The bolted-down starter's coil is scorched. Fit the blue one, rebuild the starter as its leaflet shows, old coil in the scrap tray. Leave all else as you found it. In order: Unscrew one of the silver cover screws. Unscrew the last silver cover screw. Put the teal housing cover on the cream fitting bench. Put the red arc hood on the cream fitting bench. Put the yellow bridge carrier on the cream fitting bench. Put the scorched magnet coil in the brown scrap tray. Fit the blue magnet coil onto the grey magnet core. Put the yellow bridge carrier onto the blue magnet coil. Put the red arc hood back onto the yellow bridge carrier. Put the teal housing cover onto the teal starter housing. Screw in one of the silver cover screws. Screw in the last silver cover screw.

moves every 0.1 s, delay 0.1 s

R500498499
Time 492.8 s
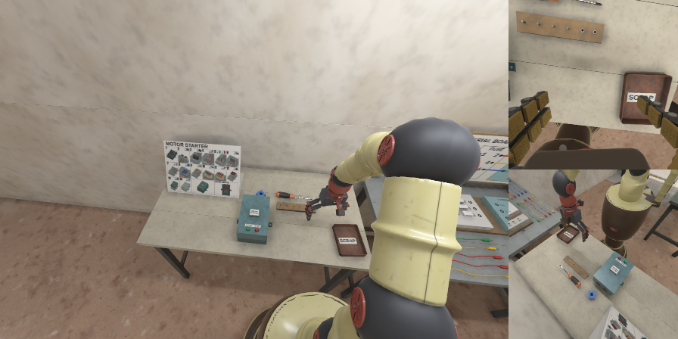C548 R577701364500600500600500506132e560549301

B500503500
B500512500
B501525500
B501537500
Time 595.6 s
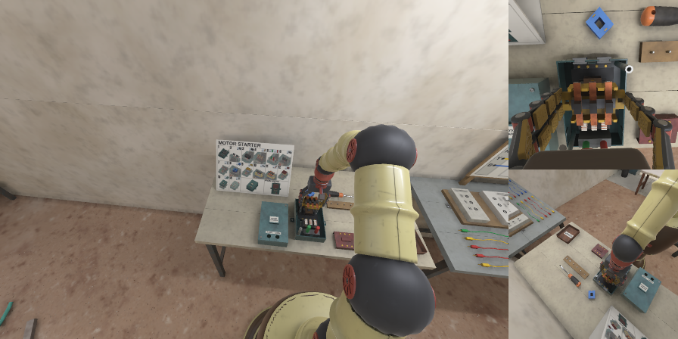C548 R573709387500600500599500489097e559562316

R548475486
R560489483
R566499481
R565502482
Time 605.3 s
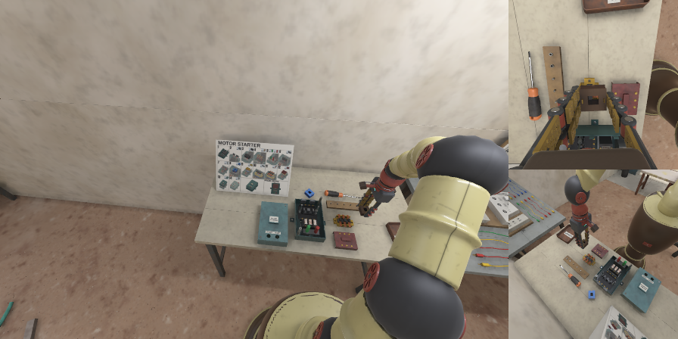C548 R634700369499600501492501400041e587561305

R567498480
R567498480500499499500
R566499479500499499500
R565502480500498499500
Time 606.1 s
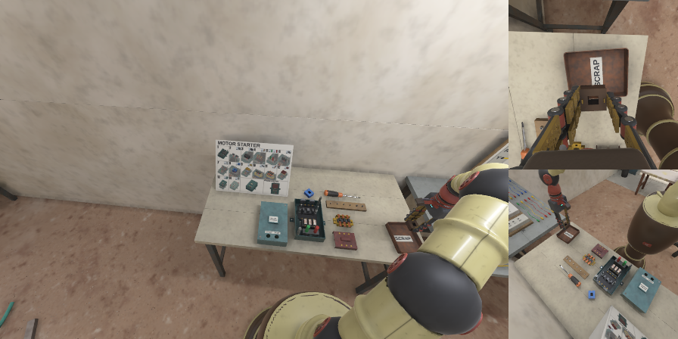C548 R681711355498600500496500400041e614580302

R503529498
R498519499
R498510499
R499506499
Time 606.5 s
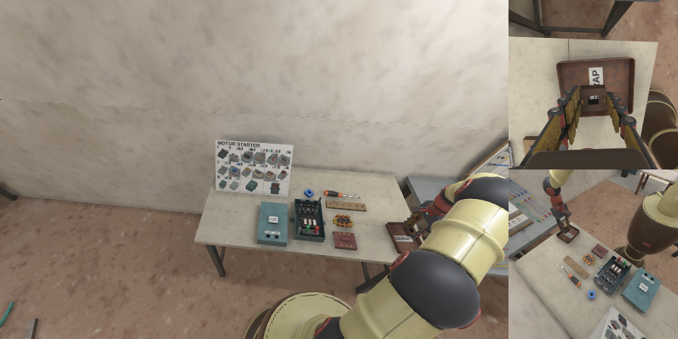C548 R682721355500600500496500400041e617586304

R500502499
hold
hold
hold
hold
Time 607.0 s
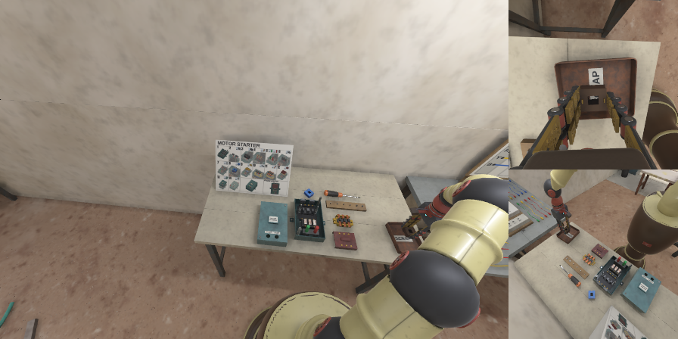C548 R682722355500600500496500400041e617586304

R499503499
R499509499
R499517499
R499520500
R498518499
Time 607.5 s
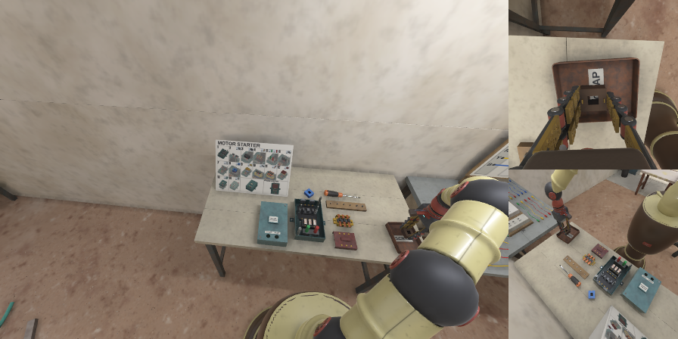C548 R682728355500600500496500400041e619591306

R499512499
R499507499
R499504499
hold
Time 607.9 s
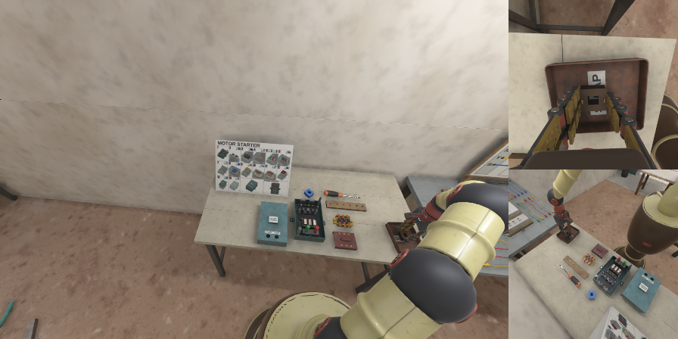C548 R682733355500600500496500400041e620594306

R499500499
hold
hold
R499500499500500500513
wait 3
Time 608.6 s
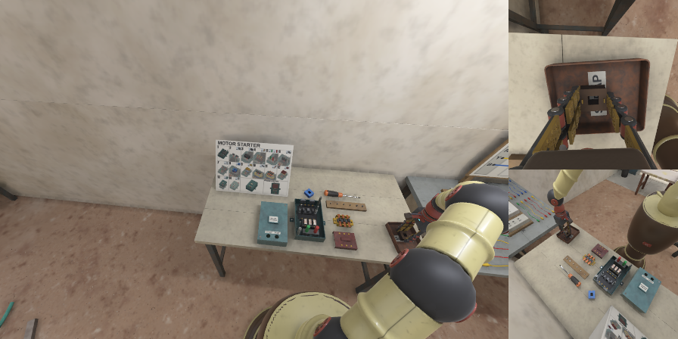C548 R682733355500600500496500400041e620594307

hold
hold
hold
hold
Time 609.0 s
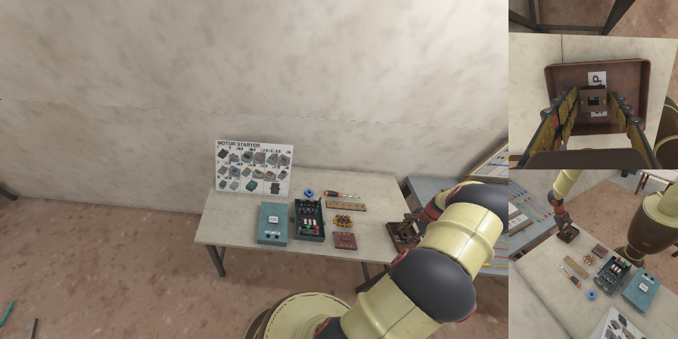C548 R682734355500600500496500400054e620594306

hold
R499493499500500500496
R499485499
R499469499500499500500
R498456499500498500500
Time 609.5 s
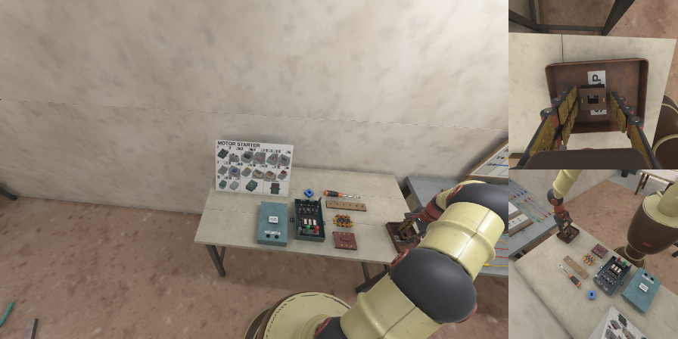C548 R682730355500600500496500400054e618590305

R494444503500496500500
R486440507500493500500
R472448517500492500500
R457463524499491501500
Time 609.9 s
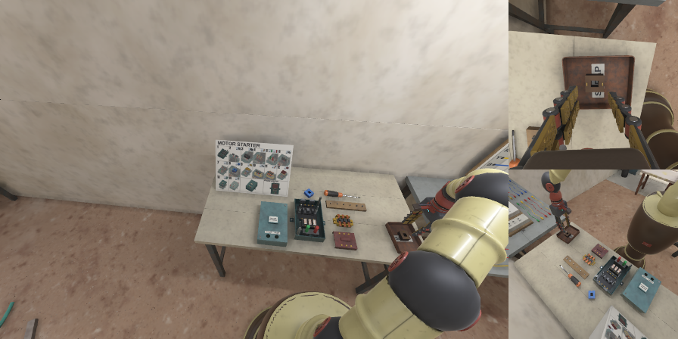C548 R678709357501600501504501400050e610576303

R446482531499491501500
R443493534500491501500
R441499535500492501500
R442498534500492500500
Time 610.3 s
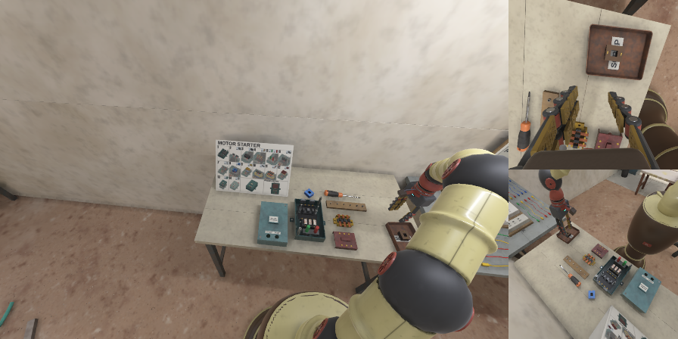C548 R658702370500600500516500401050e598570308

R442497534500492500500
R441498534500491501500
R442498534501491501500
R443498534501492501500
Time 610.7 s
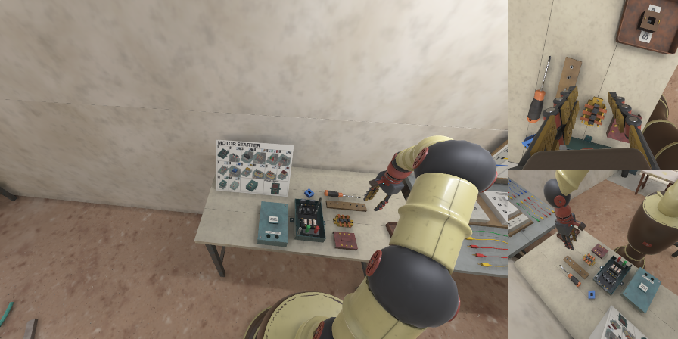C548 R634702385501600500528499404050e587569315

R442498534501492501500
R442498535500491501500
R442498535500491500500
R442498535501492500500
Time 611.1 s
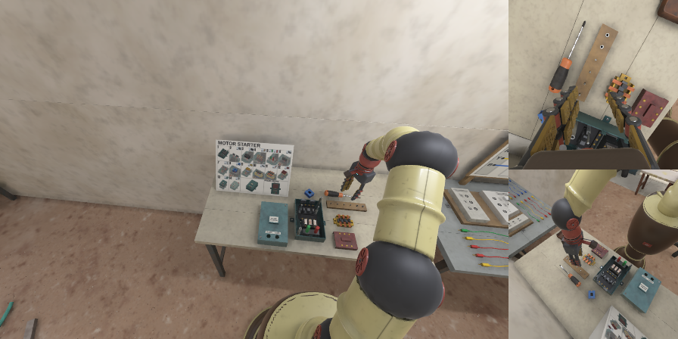C548 R611702399500600500539499408050e575570322

R442499534501492501500
R444502533501492501500
R450517529500491501500
R458531525501492501500
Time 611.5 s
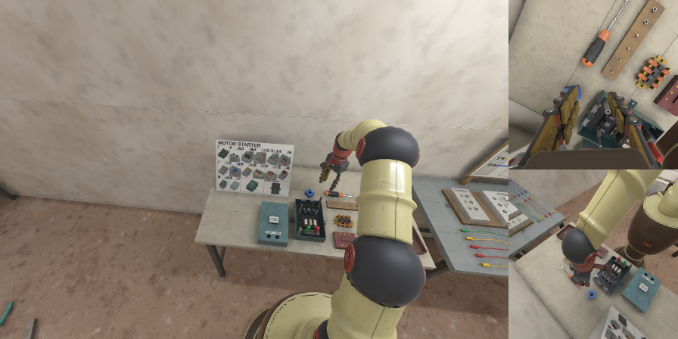C548 R588703413501600500550500413050e565575330

R474539515501493501500
R488536507501495500500
R497527500501497500500
R500518499
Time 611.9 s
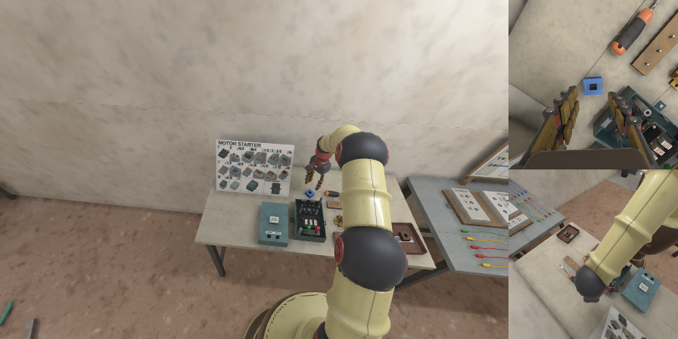C548 R579718419501600499557499418050e563585337

R501510498
R500506498
hold
R499500499
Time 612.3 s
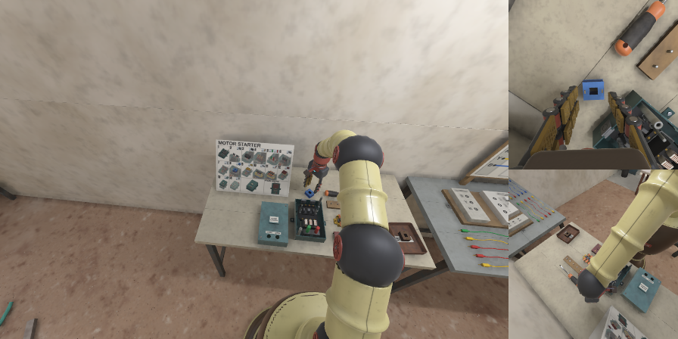C548 R579723419500600500558500418050e563587338

hold
hold
R500502499
R500508498500499501500
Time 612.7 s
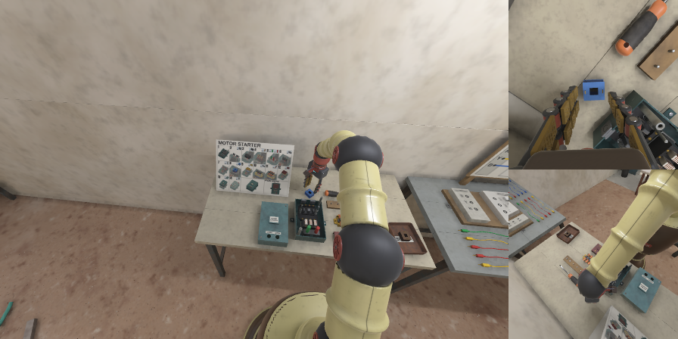C548 R579723419500600500558500418050e563587338

R500516498
R500520498
R500518499
R500512499
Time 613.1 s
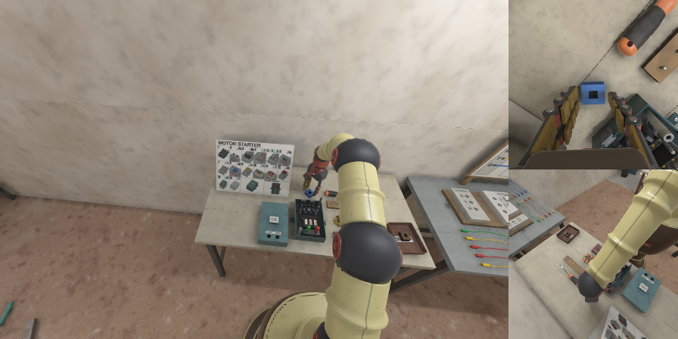C548 R579730419499600500558500419050e564592340

R500507499
R499504499
R499501499
hold
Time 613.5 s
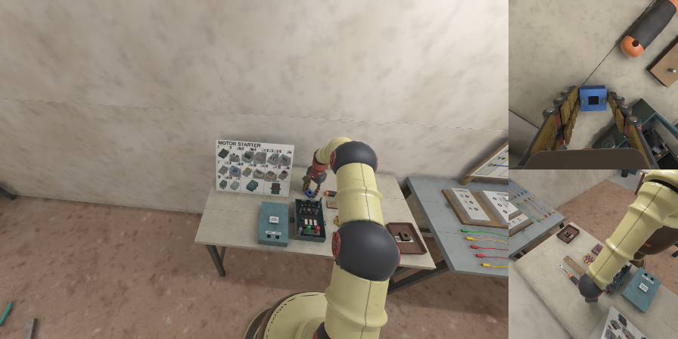C548 R579734419499600500558500419050e564594341

hold
R500498499500500500480
hold
hold
hold
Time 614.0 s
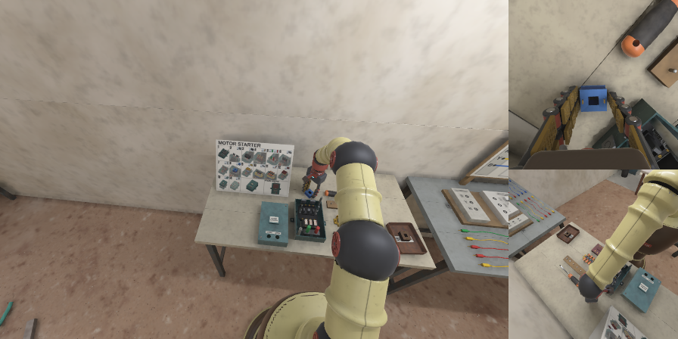C548 R579734419499600500558500419045e564594341

hold
hold
hold
hold
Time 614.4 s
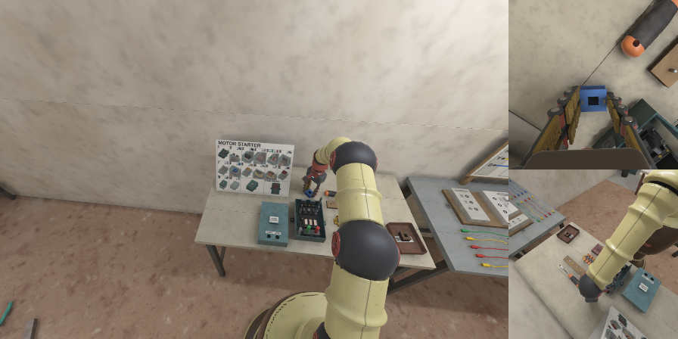C548 R579734419499600500558500419041e564594341

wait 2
R499492498
R499484498
R500469499
R500456499500501499500
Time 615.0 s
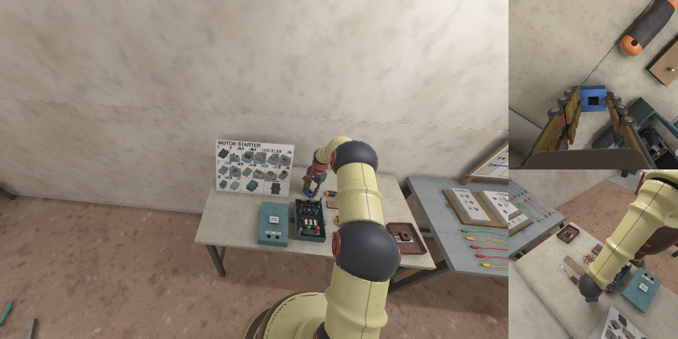C548 R579731418499600500558500419041e564590339

R499442498500506499500
R498436493500513500500
R494439479500521500500
R490451461499527500500
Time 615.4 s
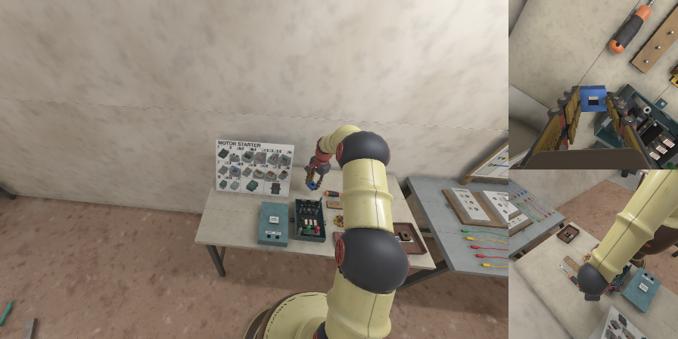C548 R579708417500600501548501412041e561574330

R485472446499530500500
R484492439499530501500
R485518444499529501500
R489534459499526500500
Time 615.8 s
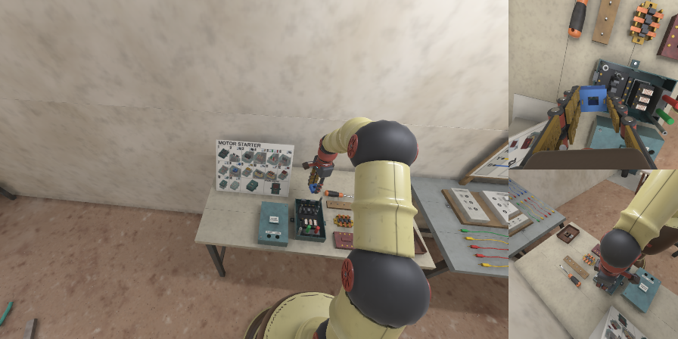C548 R573699396500600501508501400041e558561316

R494543477498516500500
R498539492499506500500
R500528498
R501517498
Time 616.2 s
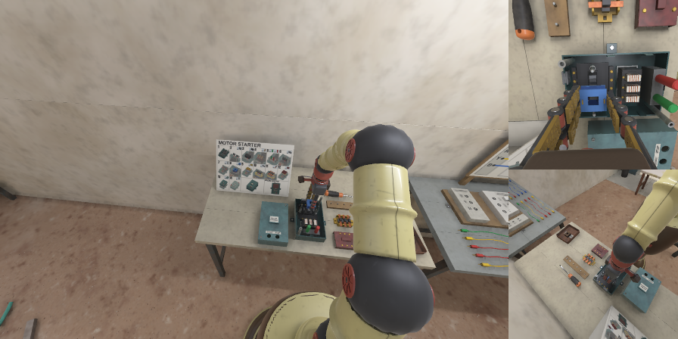C548 R571716388500600499489499401041e559568321

R500509498
R500505498
hold
R500499500
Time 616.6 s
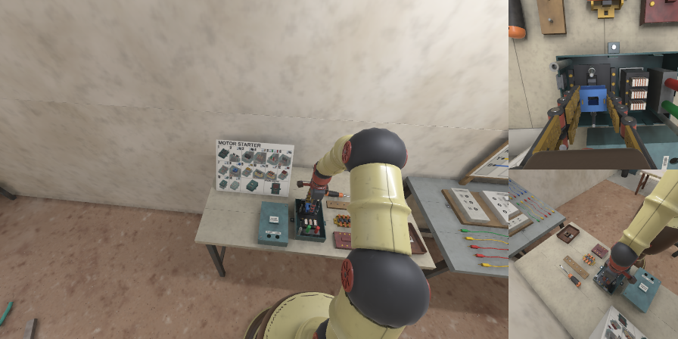C548 R571721388500600500489500401041e559569323

hold
hold
R500501499
R500503500
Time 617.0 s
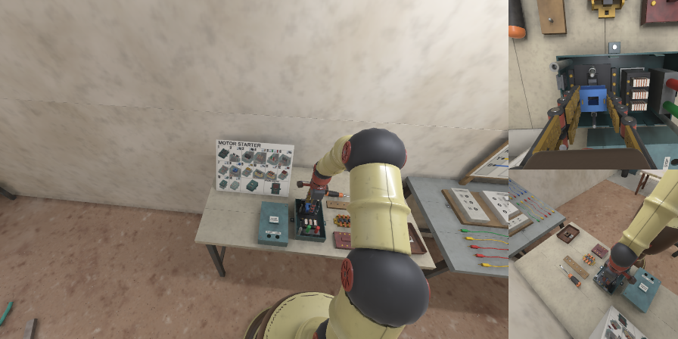C548 R571721388500600500489500401041e559570323

R500505500
R500504499
R499502498
hold
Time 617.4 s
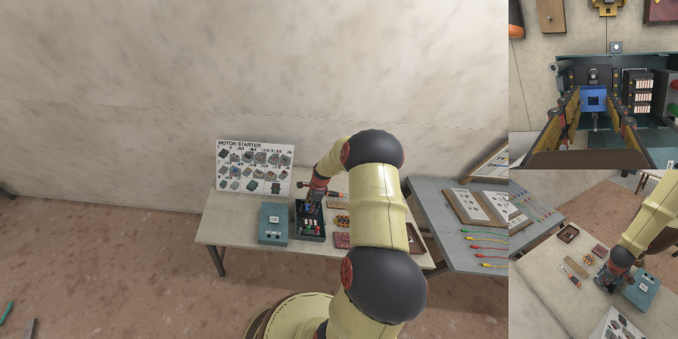C548 R571723388500600500489500401041e559571324

hold
R500498499
hold
R500502499
R500506499
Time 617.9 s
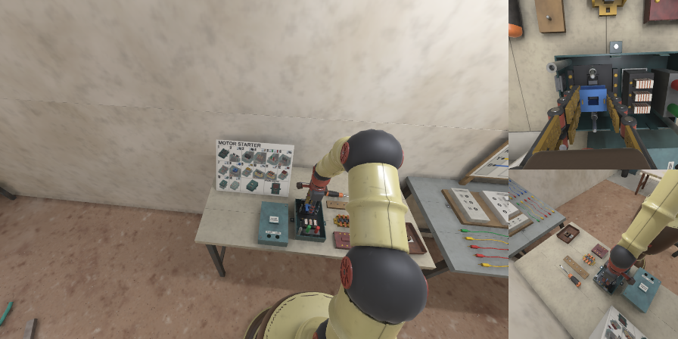C548 R571724388500600500489500401041e559571324

R500509499
R500509499
R500508499
R500506499
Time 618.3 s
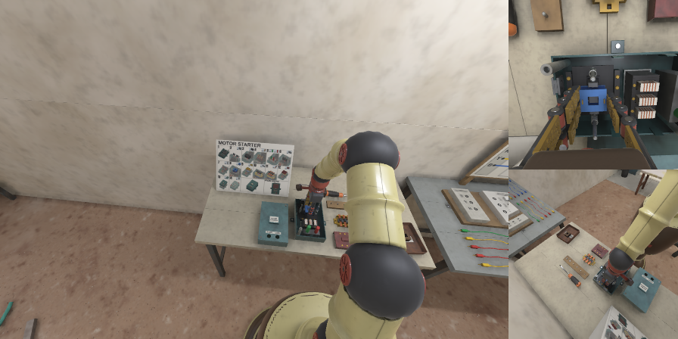C548 R571728388500600500489500401041e559574326

R500502499
hold
hold
R500500499500500500513
hold
